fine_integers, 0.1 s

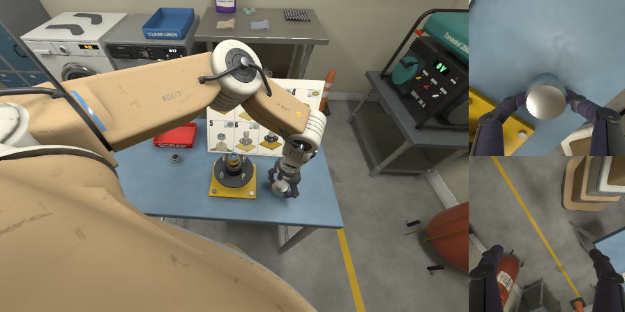R 298 -435 335, 0 0 -100, 0 100 0, 126, tips 0 -74 146, 0 74 147. L 405 79 33, 0 0 -100, -29 -96 0, 50, tips 0 33 145, 0 -34 146. Base. Head 36 54. Camera 74 41 629, 48 34 -81, 58 -81 0
29823,-43495,33461,2,-31395,-42,12610,0,-7438,14612,0,7363,14674,40478,7934,3318,-31075,4547,-39,5008,0,3302,14509,0,-3365,14583,0,0,0,6215,9428

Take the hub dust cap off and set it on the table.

29833,-43502,33455,3,-31403,-27,12610,0,-7436,14613,0,7360,14675,40510,7935,3274,-31090,4412,-20,5039,0,3506,14509,0,-3573,14584,4,-5,0,6213,9428
